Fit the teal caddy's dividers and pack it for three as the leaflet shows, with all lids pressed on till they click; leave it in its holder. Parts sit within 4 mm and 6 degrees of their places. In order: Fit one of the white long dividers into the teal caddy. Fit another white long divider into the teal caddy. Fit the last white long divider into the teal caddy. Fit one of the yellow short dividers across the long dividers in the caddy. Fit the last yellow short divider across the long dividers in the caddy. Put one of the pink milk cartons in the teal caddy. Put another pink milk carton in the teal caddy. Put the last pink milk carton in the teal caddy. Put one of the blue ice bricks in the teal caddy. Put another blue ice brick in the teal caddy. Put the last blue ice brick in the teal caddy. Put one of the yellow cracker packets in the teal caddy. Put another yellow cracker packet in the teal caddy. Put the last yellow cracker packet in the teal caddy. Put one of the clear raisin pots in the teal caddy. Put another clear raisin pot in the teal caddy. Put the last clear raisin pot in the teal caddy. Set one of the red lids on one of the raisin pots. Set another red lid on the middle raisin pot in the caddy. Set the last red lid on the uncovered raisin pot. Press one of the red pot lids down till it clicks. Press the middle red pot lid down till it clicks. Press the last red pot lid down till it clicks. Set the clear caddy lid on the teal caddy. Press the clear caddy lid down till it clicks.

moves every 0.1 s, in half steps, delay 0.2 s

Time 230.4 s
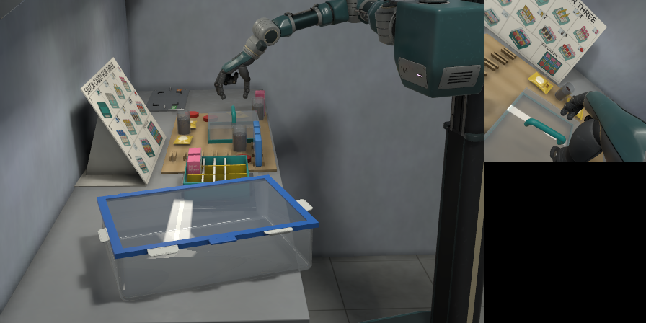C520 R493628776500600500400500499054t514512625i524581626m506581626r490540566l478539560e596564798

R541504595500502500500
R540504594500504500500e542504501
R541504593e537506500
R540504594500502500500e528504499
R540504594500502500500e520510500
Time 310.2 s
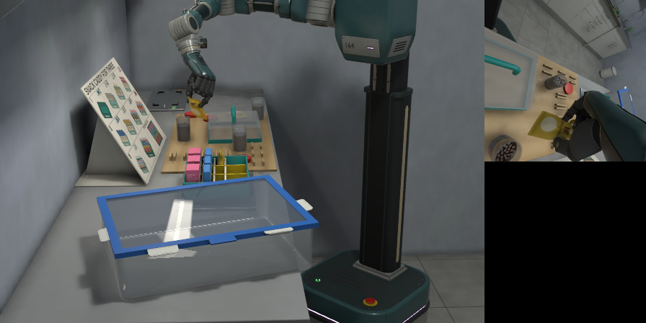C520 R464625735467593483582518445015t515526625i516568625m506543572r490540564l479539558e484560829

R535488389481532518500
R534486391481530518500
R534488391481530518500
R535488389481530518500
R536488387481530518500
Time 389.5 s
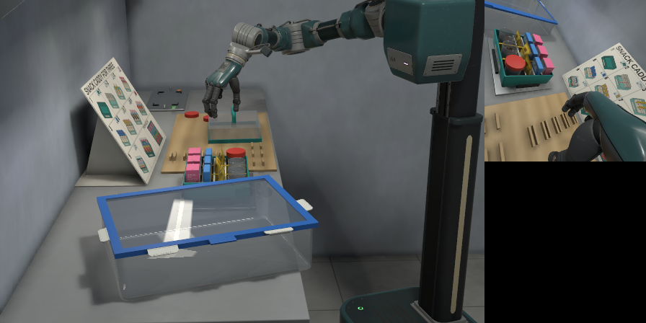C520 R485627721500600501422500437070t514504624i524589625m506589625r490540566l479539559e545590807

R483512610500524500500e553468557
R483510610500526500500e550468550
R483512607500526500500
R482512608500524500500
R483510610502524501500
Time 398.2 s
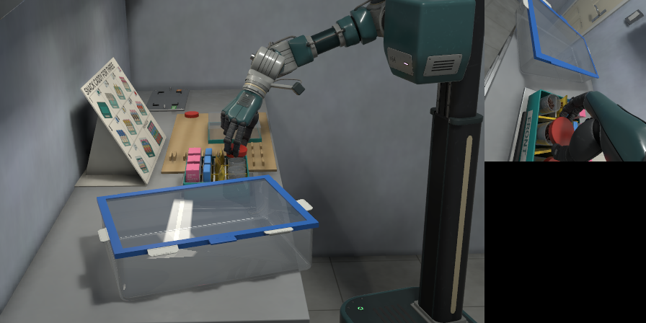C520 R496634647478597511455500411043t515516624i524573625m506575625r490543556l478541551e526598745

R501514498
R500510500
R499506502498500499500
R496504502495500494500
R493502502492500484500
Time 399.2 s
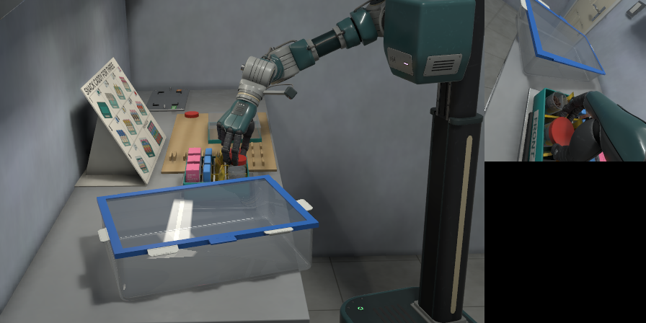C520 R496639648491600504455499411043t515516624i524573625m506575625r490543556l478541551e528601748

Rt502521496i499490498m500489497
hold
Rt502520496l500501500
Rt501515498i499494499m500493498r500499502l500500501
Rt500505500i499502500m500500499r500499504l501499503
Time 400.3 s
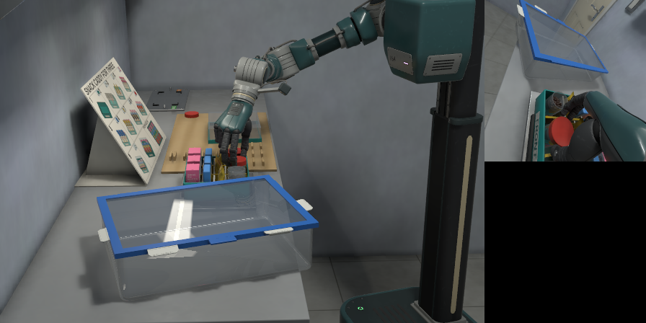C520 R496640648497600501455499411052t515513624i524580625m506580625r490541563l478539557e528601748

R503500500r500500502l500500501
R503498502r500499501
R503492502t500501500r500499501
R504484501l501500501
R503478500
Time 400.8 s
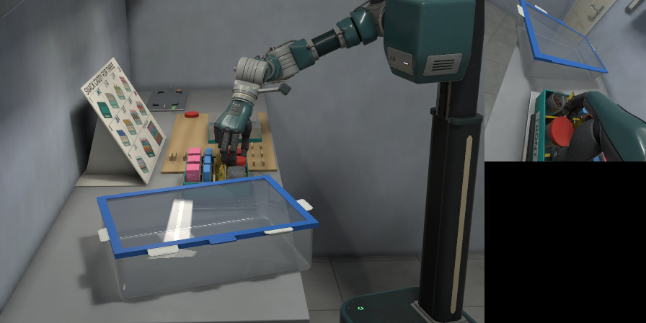C520 R496640648497600501455499411053t515513624i524580625m506580625r490541565l478539559e528601748

R503476500
hold
R502494497
hold
hold
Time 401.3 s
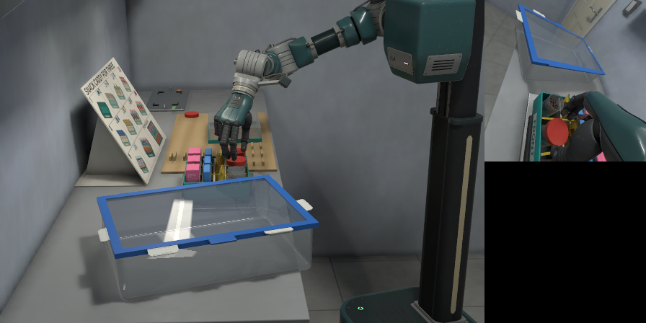C520 R496635648497600500455499411052t515513624i524580625m506580625r490540566l479539560e527599749

R502474501500502500500t500497500i500503500m500503500
R499452512t500492500i500508500m500509500
R491458546500508500500t500491500i500508500
R481482583500516500500
R474500603500520500500i500502500
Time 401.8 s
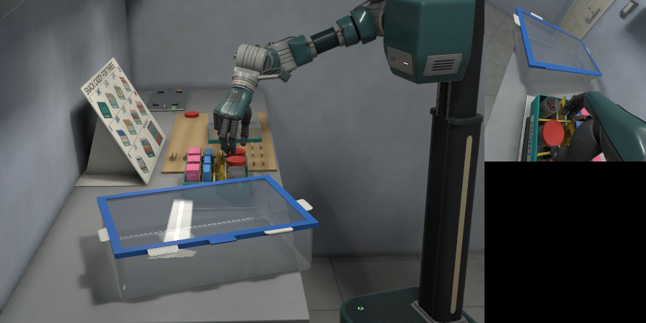C520 R495629650497600500454499411062t515509624i524585625m506585625r490540566l479539560e526597752

R473508607501520498500t500499500
R476512607501518498500e516500592
R474512605501518498500e520496590
R474512605500520500500e526496586
R474512605500520500500
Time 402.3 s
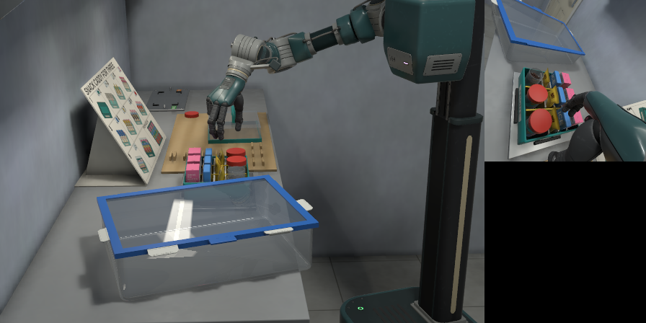C520 R488630678498600501439499421070t515504624i524589625m506589625r490540566l479539560e530598776

R474514605501520498500
R474512605501520498500
R474512605500520500500
R474512605500520500500
R473512607500520500500
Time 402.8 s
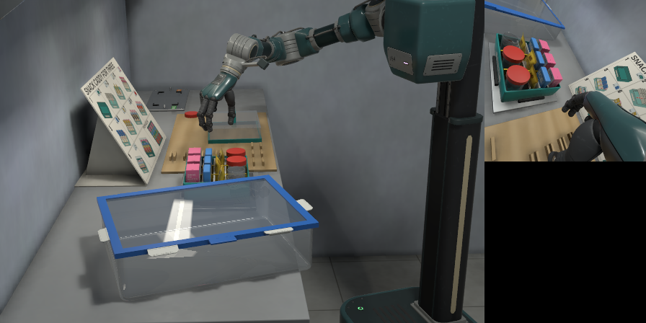C520 R482633703499600501427500432070t515504624i524589625m506589625r490540566l479539560e537597792

R475512608500520500500
R476512607500520500500
R474510605500520500500e536474549
R476510607501520498500
R475510608503522500500
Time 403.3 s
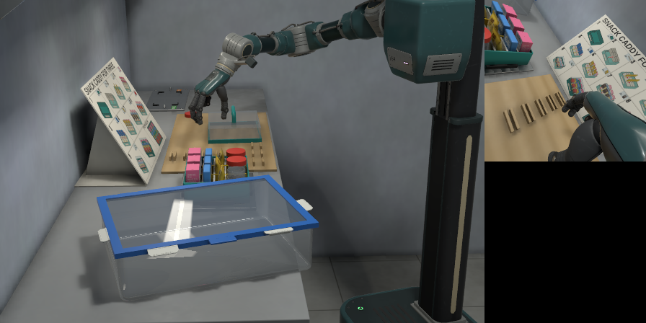C520 R475636732499600500416499446070t515504624i524589625m506589625r490540566l479539560e548593809

R476510607502522501500
R476512607500520500500
R476512607500520500500
R476512607500520500500
R476510607500520500500
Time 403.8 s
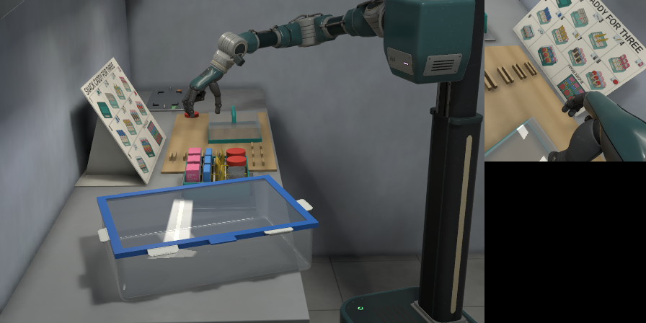C520 R468639761499600501407500463070t515504624i524589625m506589625r490540566l479539560e557587819

R477510608500520500500
R479510606502520501500
R476510607502520501500
R476510607500520500500
R476510607500520500500e495496496
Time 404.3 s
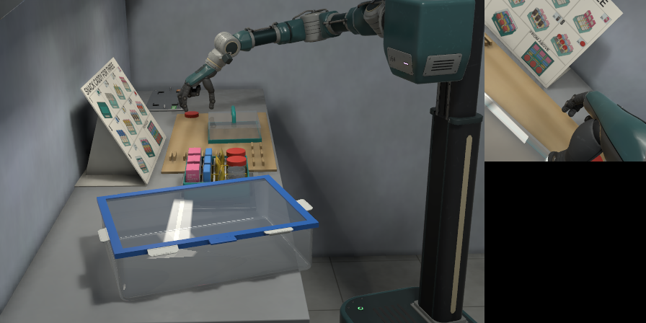C520 R460642793500600501401500483070t515504624i524589625m506589625r490540566l479539560e562584823

R477510605502520501500e489504492
R478508601502520501500e485512486
R486518572500514500500e482516484
R491518543502508501500
R497516518
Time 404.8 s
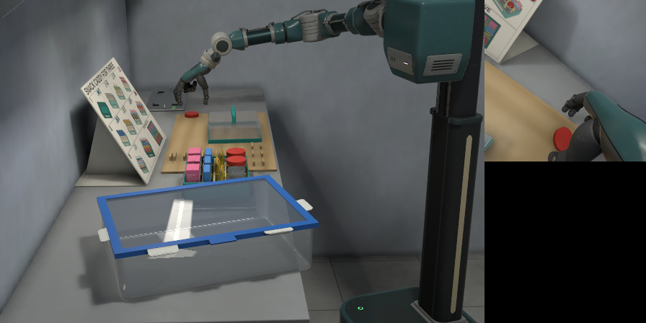C520 R454645819500600500400500499070t515504624i524589625m506589625r490540566l479539560e560585822

R501508508502502501500
hold
hold
hold
hold
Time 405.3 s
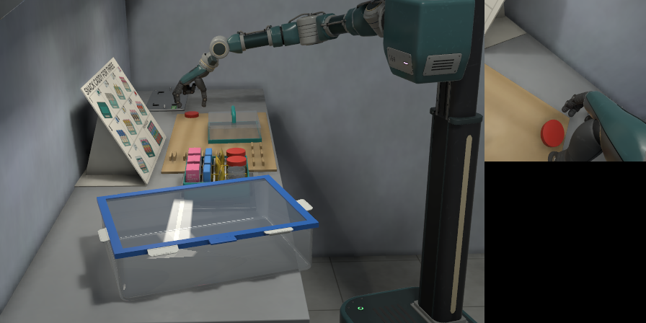C520 R453649825500600501400500503070t515504624i524589625m506589625r490540566l479539560e558586820

hold
R502496497
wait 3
R504512495t500505500i500495500m500495500
R506526495
R505532496t500505500m500495500
R504528498t500505500i500495500m500495500
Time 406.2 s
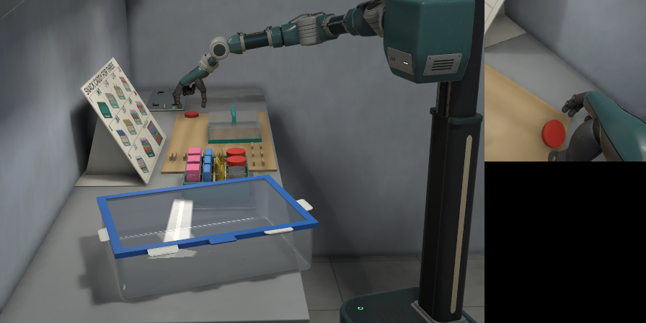C520 R453651825500600501400500503065t515506624i524586625m506587625r490540566l479539560e558587820

R502520497t500505500i500495500m500495500
R504512498i500495500m500495500
Rt500504500i500495500m500495500
R504500498500500500500t500504500i500495500m500495500
Rt500504500i500495500m500495500
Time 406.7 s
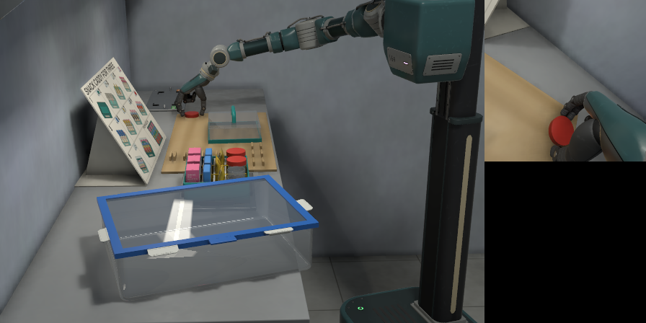C520 R453657825500600501400500503051t515513624i524579625m506579625r490540566l479539560e558589819

Rt500499500i500495500m501500500
Rt500502500i500499500m500499500
Rt500507499i500498499m500498499r500500499l500500499
Rt501512499i499496499m500495499r500500497l500500497
Rt501513498i499495499m500494498
R502492497t501514498i499493499m500493498r500500497
R504470495t501518497i499491499m500491498r500500497l501500498
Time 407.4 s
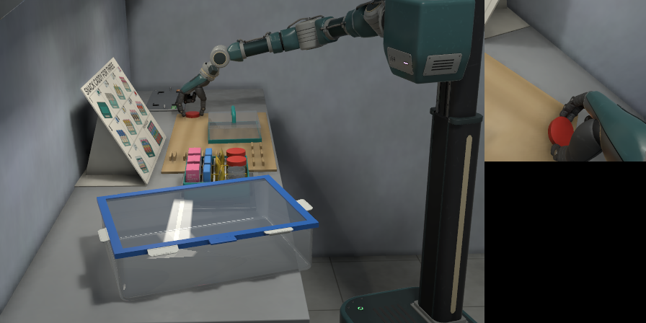C520 R453657825500600501400500503045t515516624i524575625m506576625r490540564l479540558e558590819

R504446488500498500500l501500498
R511436461502494501500t501519497i499490499m500490498r500500497l500500498
R521440428502488501500i499490498r500500497l500500498
R526460405502484501500
R526478395503484502500r500501498l500501498
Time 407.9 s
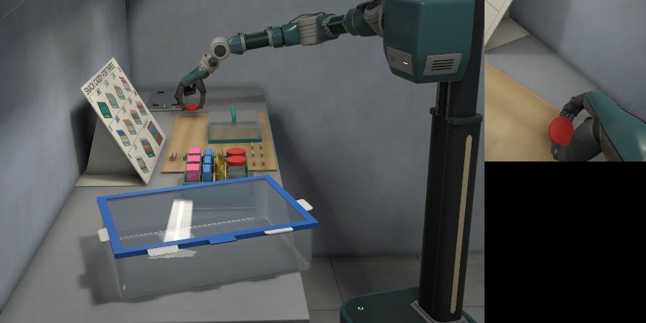C520 R454648821499600501400499501044t515516624i524575625m506575625r491540561l479540555e560586821

R527488390503482502500
R527488390503482502500
R528486391503482500500r499501499l500501498
R528486389503482500500e486506489
R528486389503482502500e482506487
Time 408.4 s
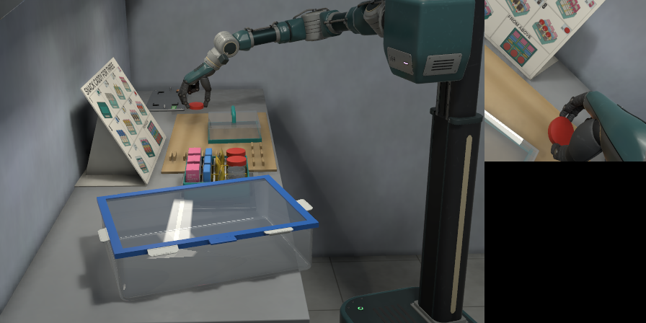C520 R460642794497600504401498486044t515516624i524574625m506575625r491541558l479541553e562583824

R527488390503482502500t501520496r500501499e482514484
R527488390502480501500e475516479
R527488390502480501500
R527488390503482502500
R528488391503482502500
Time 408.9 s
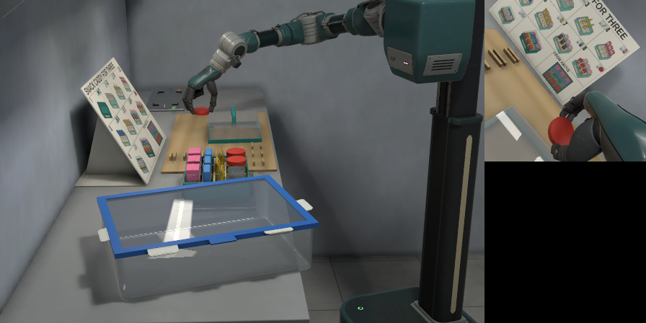C520 R466639763495600507405497468044t515516624i524574625m506575625r490542556l478541551e556587818

R528488391503482502500
R527488393503482502500
R528488391504480501500
R528486391504480501500
R528486391503482502500e459512442
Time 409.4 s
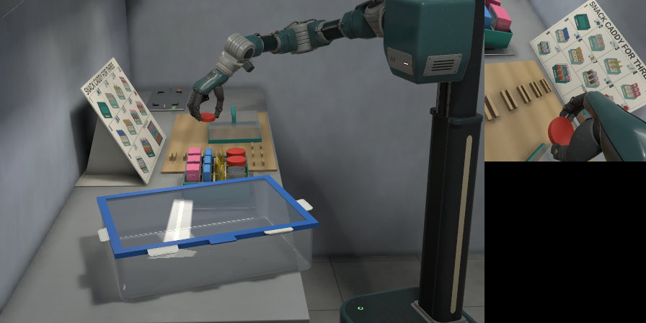C520 R472636737492599508411497454044t515516624i524574625m506575625r490542556l478541551e548592810

R528486391503482502500
R528488391503482502500
R528490391503482502500
R530488393503482502500
R530488393503480502500
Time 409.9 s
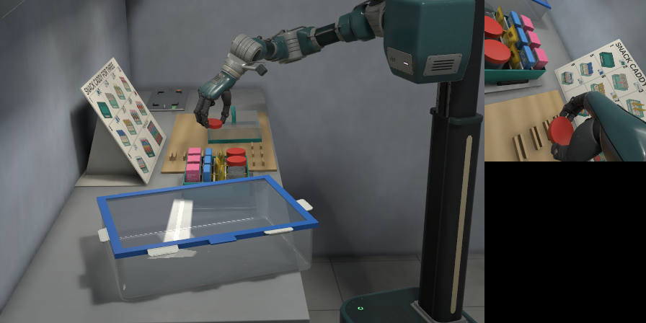C520 R479633708489599510421498439044t515516624i524574625m506575625r490542556l478541551e537597793

R530486393503480502500
R530488393503482502500e473496415
R530486393500482503500
R530488393502482504500
R530488393503482502500
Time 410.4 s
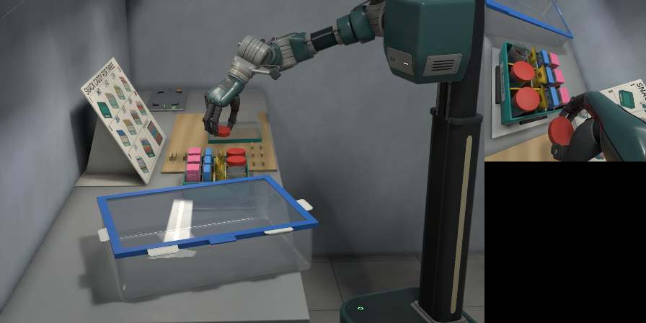C520 R486630677485598511433499425044t515516624i524574625m506575625r490542556l478541551e527598766

R530488393503482502500
R530488393503482502500
R530488393502482504500e502482407
R529494394502482504500e506478408
R527502403502484504500
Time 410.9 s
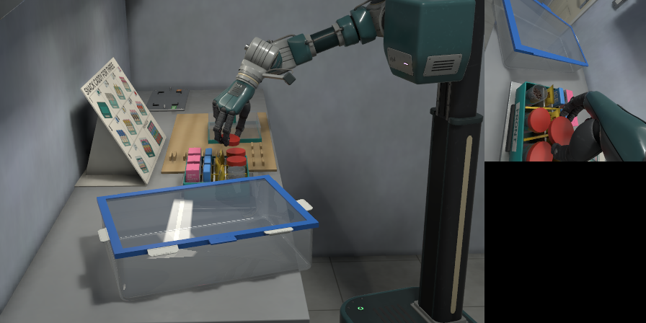C520 R493627648482598512447500415044t515516624i524574625m506575625r490542556l478541551e526595741

R519520437502490501500
R509532472500494500500
R502528494
R502516501
hold
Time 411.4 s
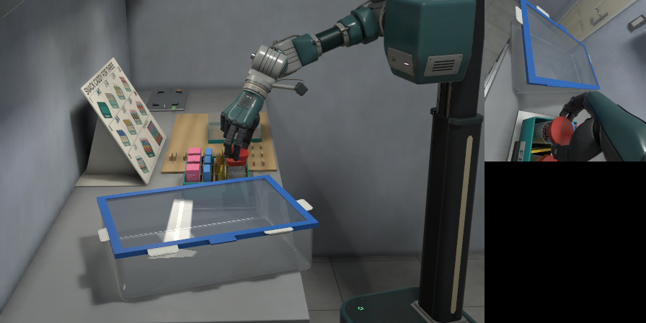C520 R497631631479597512456501410044t515516624i524574625m506575625r490542556l478541551e528594729

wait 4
R502500501
hold
hold
hold
R502510497499502502500
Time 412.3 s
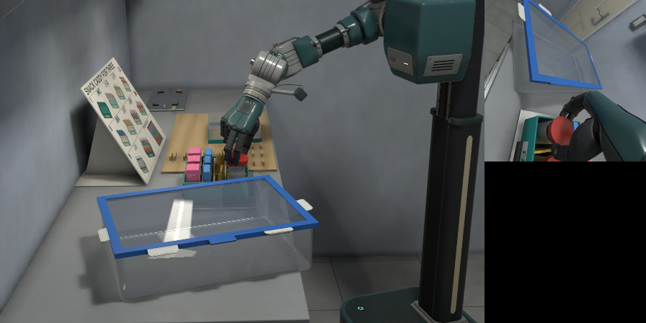C520 R497633631479597511456501410044t515516624i524574625m506575625r490542556l478541551e529596729

R502518494496502502500
R504522495
R501518498
R502514501
R500508500500500500500
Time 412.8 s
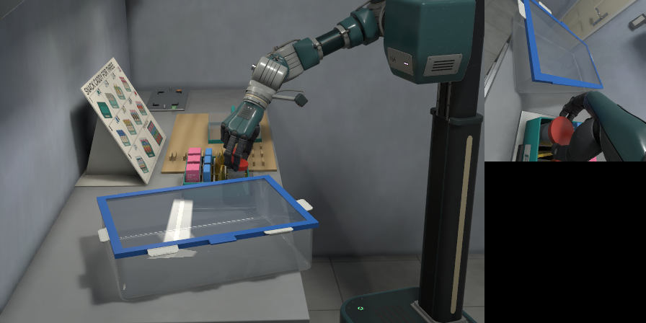C520 R497637631479597509455499411044t515516624i524574625m506575625r490542556l478541551e529598729

R499504502500500497500
R496502502496500492500
R494502505492500484500
R494504505489500477500
R496504502488500476500
